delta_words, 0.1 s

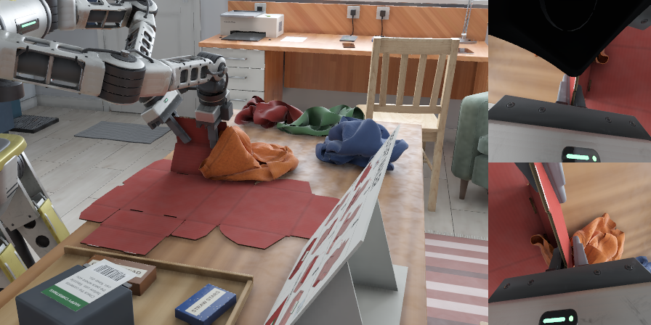R -67 449 1330, 5 96 29, 32 -29 90, 14. L -144 445 1356, 59 80 4, -33 29 -90, 2. Base. Camera 534, 0 35 93, 100 -1 0

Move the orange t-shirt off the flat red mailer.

R right 0 tipaway 0 L right 0 tipaway 0 close 2
